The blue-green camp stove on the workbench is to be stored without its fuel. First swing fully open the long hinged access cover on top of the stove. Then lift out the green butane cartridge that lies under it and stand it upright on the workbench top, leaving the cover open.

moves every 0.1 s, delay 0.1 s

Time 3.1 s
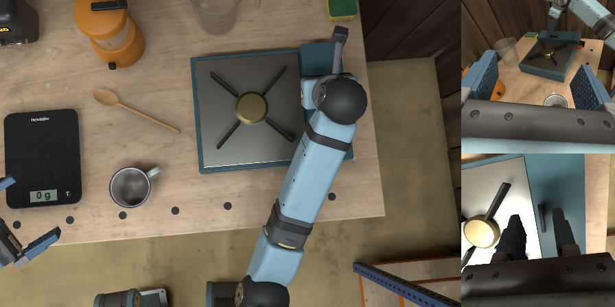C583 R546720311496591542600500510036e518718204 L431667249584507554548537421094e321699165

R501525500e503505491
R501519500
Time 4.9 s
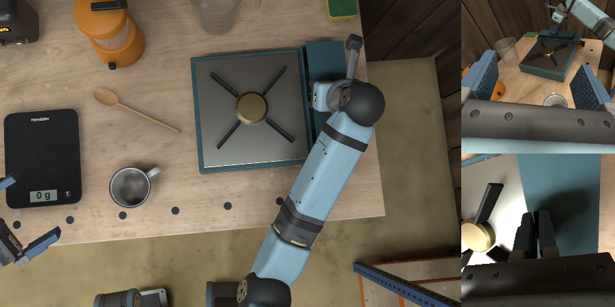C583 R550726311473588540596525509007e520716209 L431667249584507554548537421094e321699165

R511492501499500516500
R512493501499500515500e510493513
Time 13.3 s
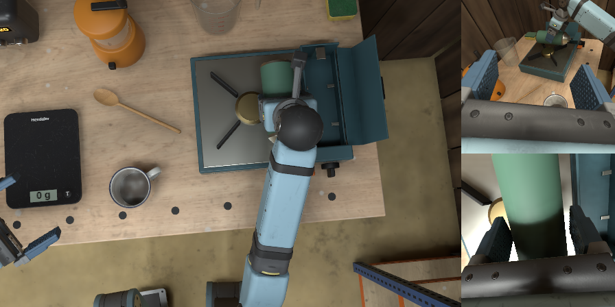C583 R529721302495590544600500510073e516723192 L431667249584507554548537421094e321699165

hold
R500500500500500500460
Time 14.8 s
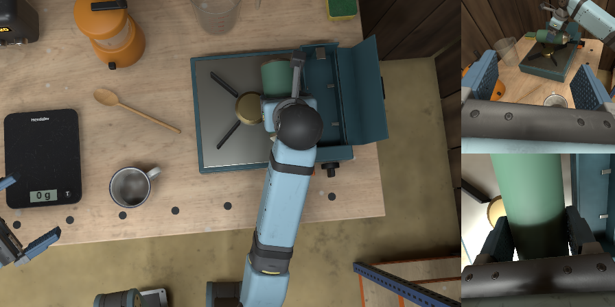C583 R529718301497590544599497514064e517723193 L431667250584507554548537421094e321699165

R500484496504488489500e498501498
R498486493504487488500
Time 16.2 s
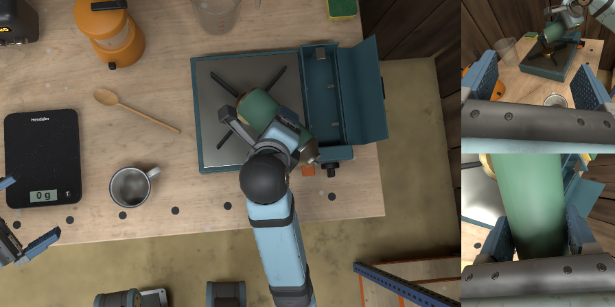C583 R525706285522578558546439565064e541727181 L431667249584507554548537421094e321699165

R496496486499489485500e524498495
R496497485499489485500
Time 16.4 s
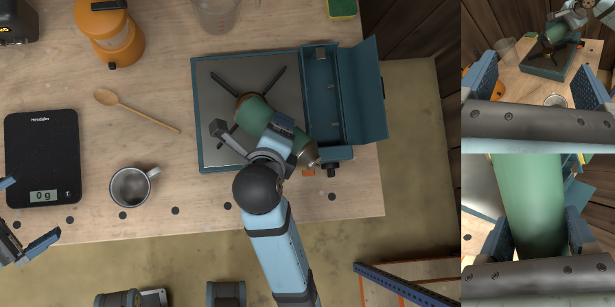C583 R524705282526575560529434569064e548727179 L431666249584507554548537421094e321699165

R497498485498489485500
R496499485498489485500
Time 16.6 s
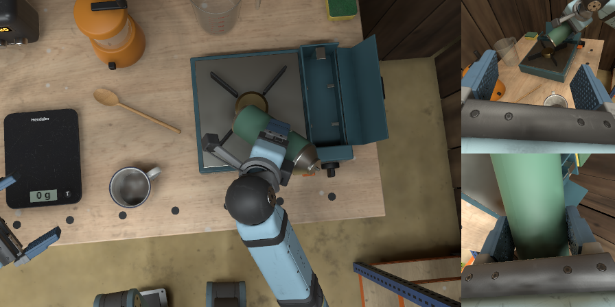C583 R523705278530573562514433572064e553727178 L431667249584507554548537421094e321699165

R496498485498490485500
R496499485498490484500e522495499
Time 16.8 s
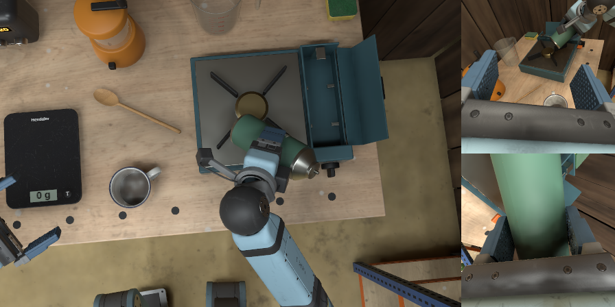C583 R522705275533570563500433574064e557726177 L431667249584507554548537421094e321699165

R496500486497490484500e522495500
R496501486497490485500e519495500
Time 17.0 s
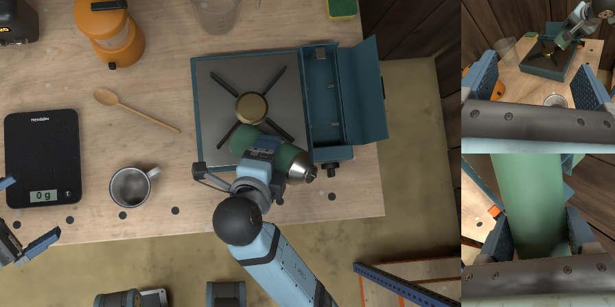C583 R522705272536567565489434575064e560725177 L431667249584507554548537421094e321699165

R496502485496491485500e518495500
R496502485496491484500
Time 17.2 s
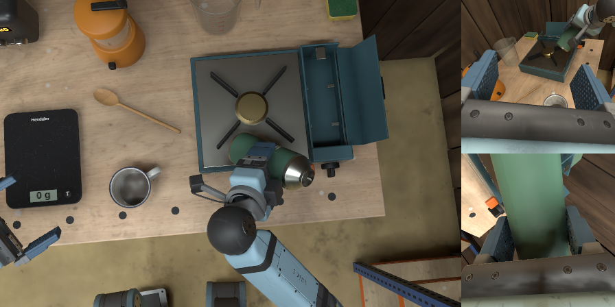C583 R521706268540564566473440575064e566723177 L431667249584507554548537421094e321699165

R496503486496491484500
R496504487496492484500
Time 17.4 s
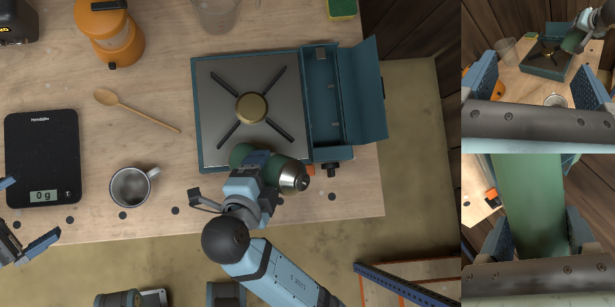C583 R520706265543561567460446574064e570722177 L431667249584507554548537421094e321699165

R496505487496492484500e506499496
R497506487495492483500e496504486
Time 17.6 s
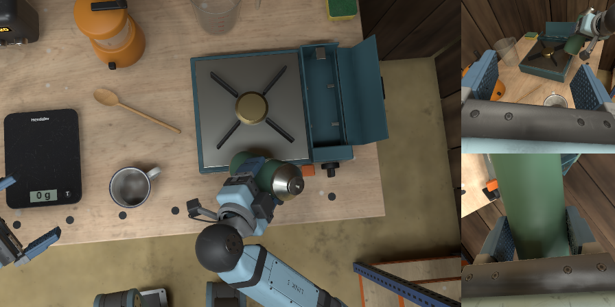C583 R519708262546557568449455573064e571722177 L431667249584507554548537421094e321699165

R497507487495493483500e489508479
R496509487495493484500e487508477
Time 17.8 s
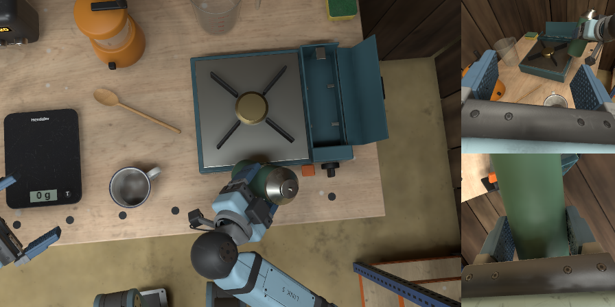C583 R519709260549555568442463572064e570722174 L431667249584507554548537421094e321699165

R496511488494493484500e487508475
R497513490494493483500e491505479
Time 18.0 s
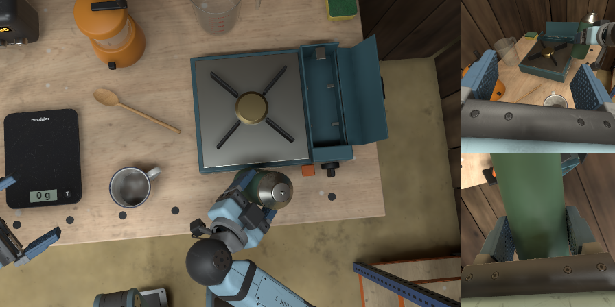C583 R518712257552550569432477569064e566725167 L431667249584507554548537421094e321699165

R498515491495494484500e501501488
R498521493495495486500e508498495
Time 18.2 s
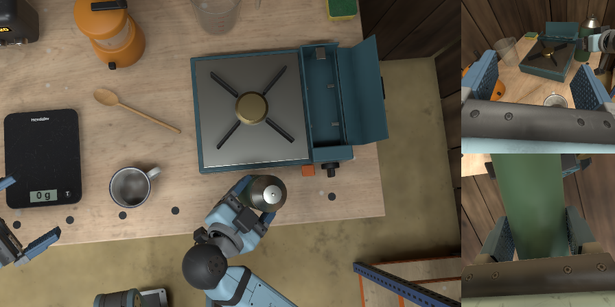C583 R517715255555547569427486567064e565725164 L431667249584507554548537421094e321699165

R499526495495496488500e509497497
R500530497e506498494
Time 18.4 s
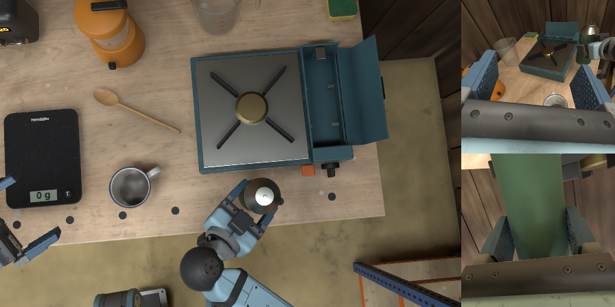C583 R517721253557544569424498564064e568725163 L431666249584507554548537421094e321699165

R500531499499499498500e503500493
R500526500e501500494
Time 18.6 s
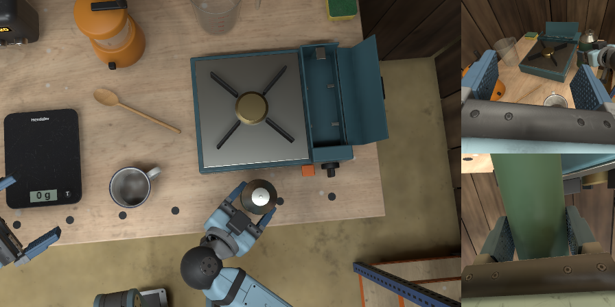C583 R517729253558543569423500564064e569725161 L431667249584507554548537421094e321699165

R500519500e501500496
R499512499
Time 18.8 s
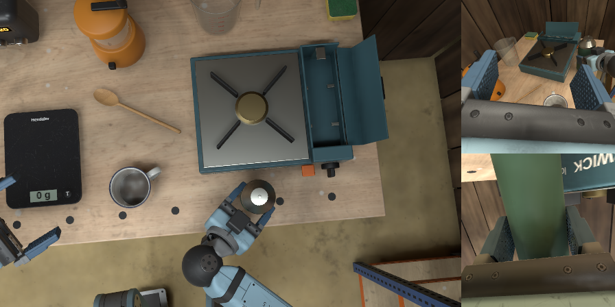C583 R517732253558543569423500564064e569725161 L431667249584507554548537421094e321699165

R499508499
hold
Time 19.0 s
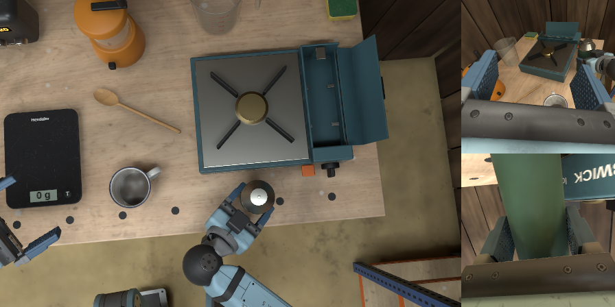C583 R517735253558543569423500564064e569725160 L431667249584507554548537421094e321699165

R500500500
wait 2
R500500500500500500527
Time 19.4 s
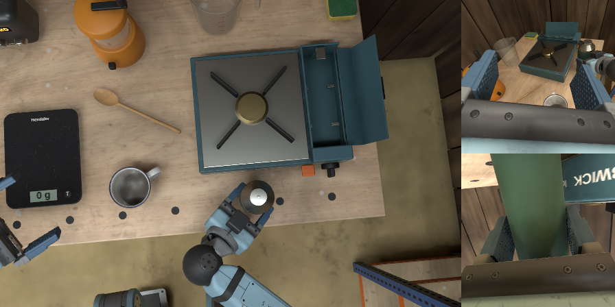C583 R517735253557544569423500564064e569725160 L431667249584507554548537421094e321699165

hold
hold
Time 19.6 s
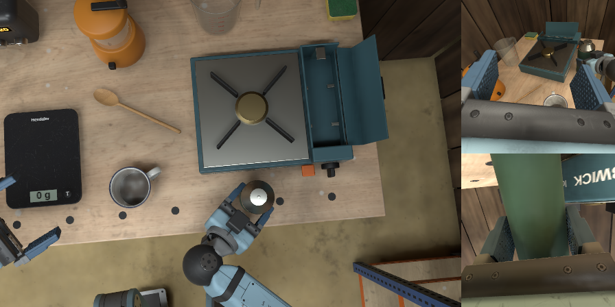C583 R517735253557544569423500564066e569725160 L431667249584507554548537421094e321699165

hold
R496498495
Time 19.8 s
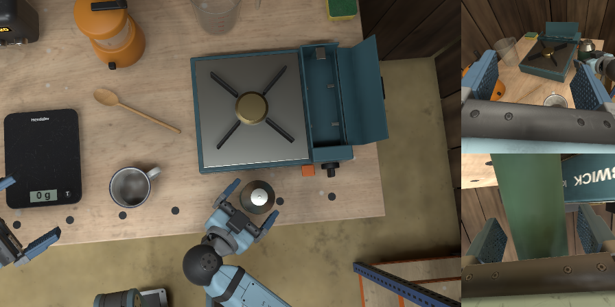C583 R517735253557544569423500564091e569725160 L431667249584507554548537421094e321699165

R489493486
R482487479
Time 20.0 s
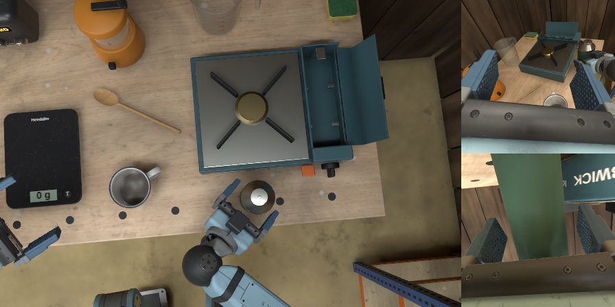C583 R515735251557544569423500564091e567725158 L431667249584507554548537421094e321699165

R479483475e480506482
R481477477e473507476
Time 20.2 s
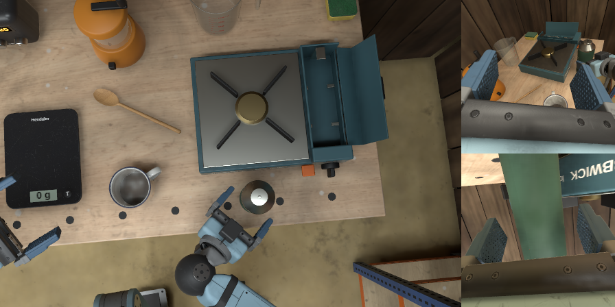C583 R512732248557544569423500564091e566726157 L431667249584507554548537421094e321699165

R485467481e479505487
R489465487e488503501
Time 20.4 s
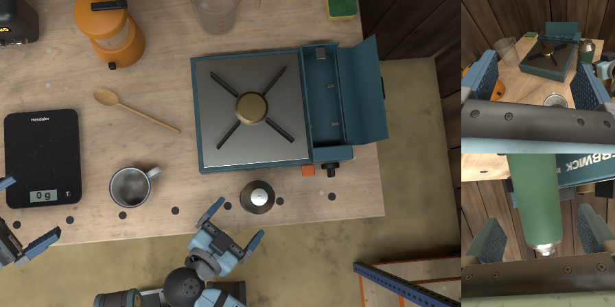C583 R507725241557544569423500564091e558728151 L431667249584507554548537421094e321699165

R493471492e495501511
R496481496e500500513
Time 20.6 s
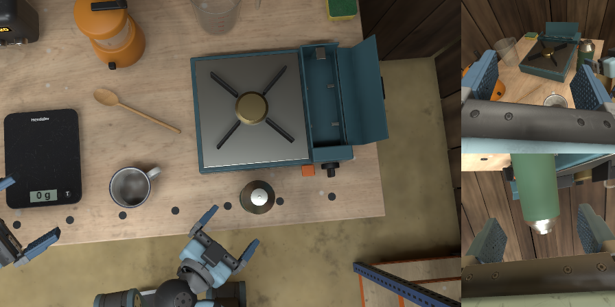C583 R505718239557544569423500564091e557728153 L431666249584507554548537421094e321699165

Re501500507
R500499500
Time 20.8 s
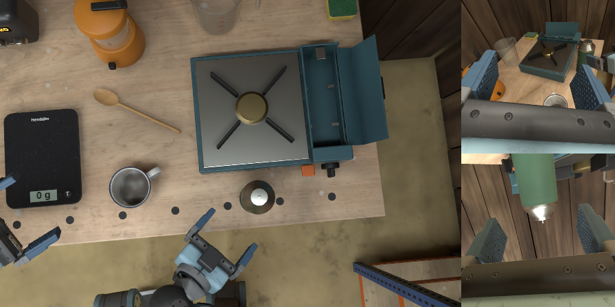C583 R504714238557544569423500564091e557728155 L431667249584507554548537421094e321699165

hold
hold
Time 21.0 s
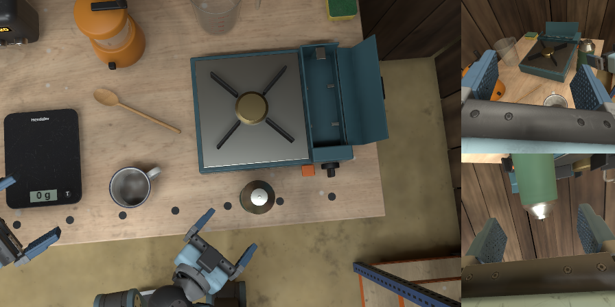C583 R504714238557544569423500564091e557728155 L431667249584507554548537421094e321699165

hold
hold
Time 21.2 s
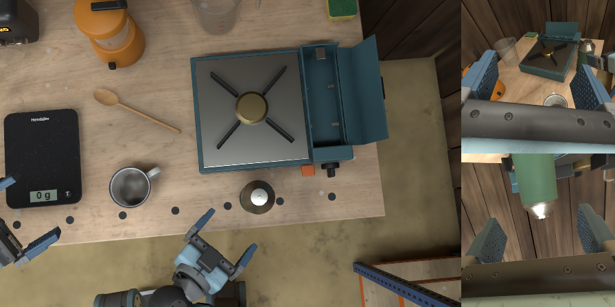C583 R504714238557544569423500564091e557728155 L431667249584507554548537421094e321699165

hold
hold
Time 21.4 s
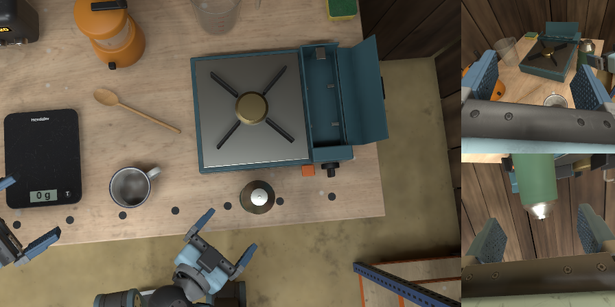C583 R504714238557544569423500564091e557728155 L431667249584507554548537421094e321699165

hold
hold
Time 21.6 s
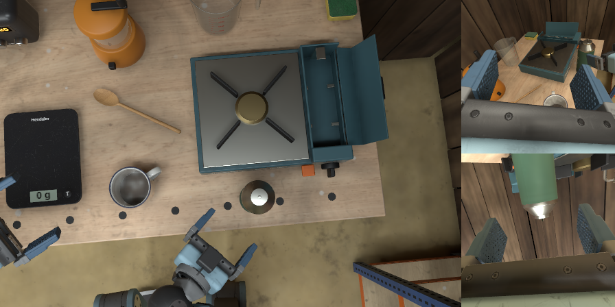C583 R504714238557544569423500564091e557728155 L431667249584507554548537421094e321699165

done
